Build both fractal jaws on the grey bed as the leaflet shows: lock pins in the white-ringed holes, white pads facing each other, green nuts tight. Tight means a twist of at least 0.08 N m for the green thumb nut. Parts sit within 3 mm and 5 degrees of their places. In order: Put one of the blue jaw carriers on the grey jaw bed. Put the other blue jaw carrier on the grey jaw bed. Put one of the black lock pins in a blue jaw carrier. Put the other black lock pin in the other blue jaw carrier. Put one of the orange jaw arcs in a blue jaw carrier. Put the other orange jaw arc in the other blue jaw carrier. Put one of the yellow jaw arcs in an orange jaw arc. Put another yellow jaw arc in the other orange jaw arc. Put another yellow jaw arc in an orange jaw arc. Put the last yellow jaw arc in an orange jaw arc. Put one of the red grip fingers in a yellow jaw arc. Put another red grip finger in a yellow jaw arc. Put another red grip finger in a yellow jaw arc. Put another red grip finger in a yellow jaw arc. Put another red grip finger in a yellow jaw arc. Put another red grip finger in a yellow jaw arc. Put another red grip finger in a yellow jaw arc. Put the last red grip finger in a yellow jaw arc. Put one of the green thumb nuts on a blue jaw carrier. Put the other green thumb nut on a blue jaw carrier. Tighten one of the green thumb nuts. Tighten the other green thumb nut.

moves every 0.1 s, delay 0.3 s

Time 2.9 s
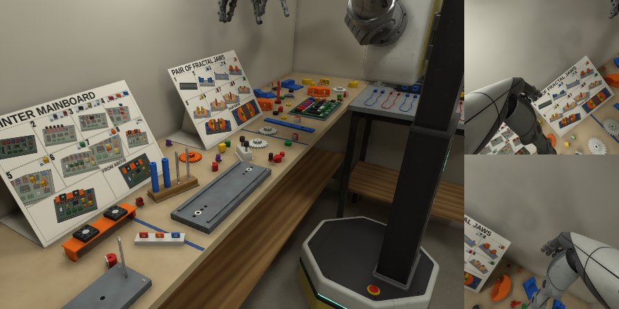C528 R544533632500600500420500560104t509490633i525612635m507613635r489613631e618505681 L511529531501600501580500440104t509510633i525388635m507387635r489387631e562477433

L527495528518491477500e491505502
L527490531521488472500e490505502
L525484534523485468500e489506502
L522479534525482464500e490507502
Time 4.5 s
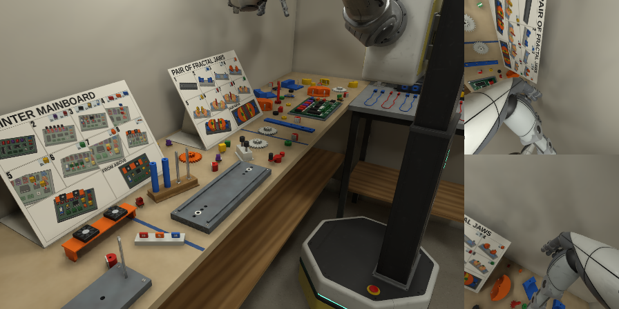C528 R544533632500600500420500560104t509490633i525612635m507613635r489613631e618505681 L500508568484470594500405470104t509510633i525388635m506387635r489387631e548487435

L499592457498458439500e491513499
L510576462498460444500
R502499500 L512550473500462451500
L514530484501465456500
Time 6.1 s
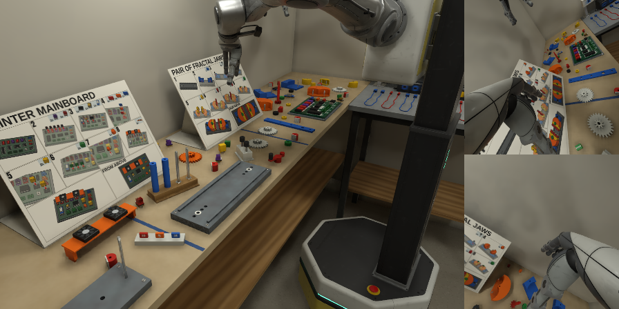C528 R544533632500600500420500560104t509490633i525612635m507613635r489613631e618505681 L503575537496600500494500400104t509510633i525388635m506387635r489387631e538501436

hold
hold
hold
L503498500
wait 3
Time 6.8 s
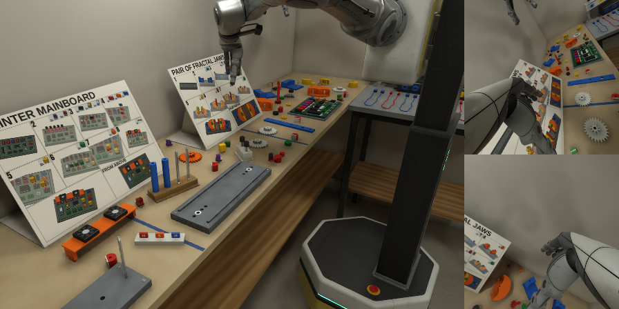C528 R544533632500600500420500560104t509490633i525612635m507613635r489613631e618505681 L505575537500600500496500400104t509510633i525388635m506387635r489387631e538501436

hold
R502501498498500501500
R503503493494499501500e502504502
R504506488489499501500e504507504
R504508482484498501500e505511505
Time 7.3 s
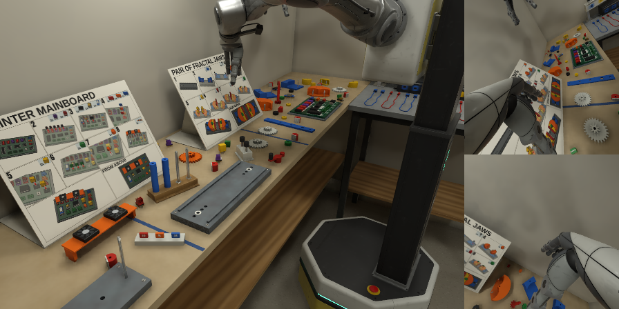C528 R544533632500600500420500560104t509490633i525612635m507613635r489613631e618505681 L505575537500600500496500400104t509510633i525388635m506387635r489387631e538501436

R506509476479498502500e508515507
R508507470474499502500e511517509
R511503465468501501500e513519510
R514497462462503499500e516522511
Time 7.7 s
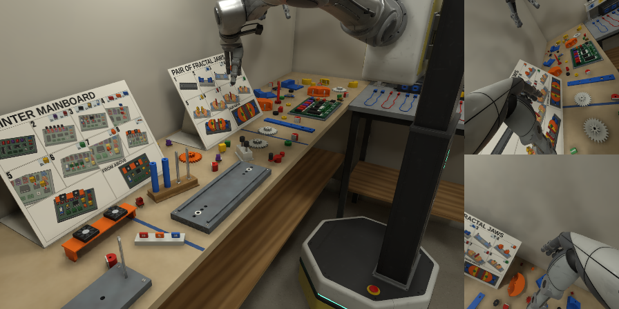C528 R544536625499598482419510557104t509490633i525612635m507613635r489613631e620508683 L505575537500600500496500400104t509510633i525388635m506387635r489387631e538501436

R516489460456505497500e520526513
R518478462451507495500e522528512
R519465467446510492500e525530512
R518453477441513488500e529531512
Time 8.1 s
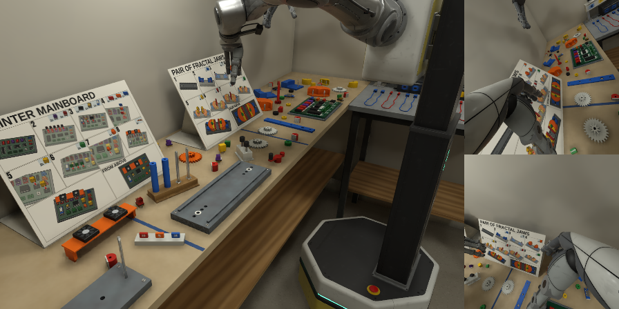C528 R549536608498579439420535549104t509490633i525612635m506613635r489613631e625515687 L505575537500600500496500400104t509510633i525388635m506387635r489387631e538501436

R514443492438515484500e532531511
R508438510436516480500e533529509
R501438529435517476500e535528508
R494446548435518472500e535528506
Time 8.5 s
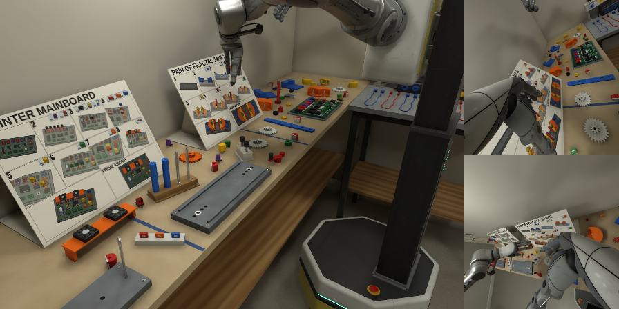C528 R555518594491515402434573518104t509490633i525612635m506613635r489613631e635525692 L505575537500600500496500400104t509510633i525388635m506387635r489387631e538501436

R488459565435518469500e538527505
R483476579435519467500e538524503
R481498589435520465500e538522501
R482521593436521463500
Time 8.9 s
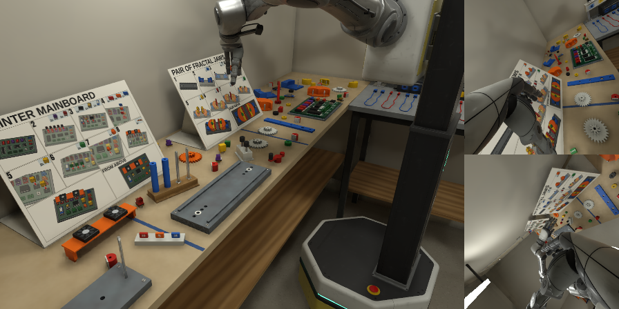C528 R553491609457443430461581457104t509490633i525612635m506613635r489613631e649534695 L505575537500600500496500400104t509510633i525388635m506387635r489387631e539501436

R487543591438522462500
R494563583440522462500e534513497
R504577571444522462500e533512496
R515587556448521463500
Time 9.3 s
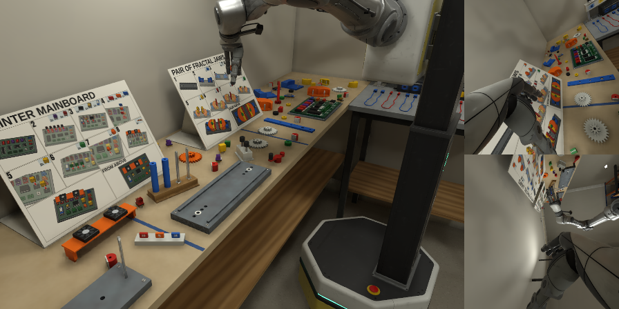C528 R542493648415447505473534410104t509490633i525612635m506613635r489613631e666540696 L505574538500600500496500400104t509510633i525388635m506387635r489387631e538501436

R526590540452520463500e531501496
R534587526457519465500e528497496
R540582512461517466500e525494496
R544573502465516468500e521493496
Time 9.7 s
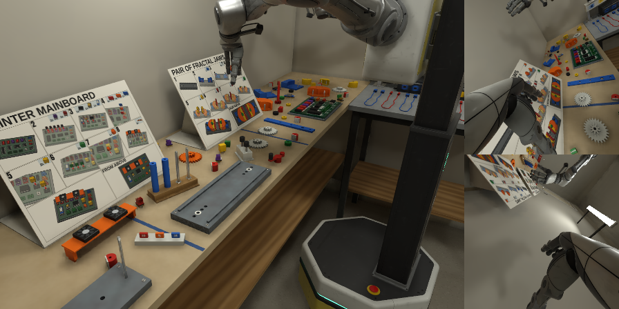C528 R545528678414519547450482415104t509490633i525612635m506613635r489613631e680544695 L505574538500600500496500400104t509510633i525388635m506387635r489387631e538501436

R546564493469514470500e519493496
R546554487473512472500e516491497
R545545484477510474500e513492497
R541536483480508477500e511492498
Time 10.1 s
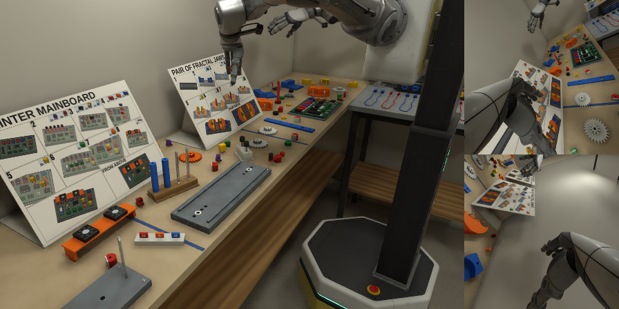C528 R562564682448577537421473444104t509490633i525612635m506613635r489613631e692543693 L505574538500600500496500400104t509510633i525388635m506387635r489387631e538501436

R537528484484507480500e509494498
R531521485487506484500 L501499499
R524514488490504488500
R517509491493503491500
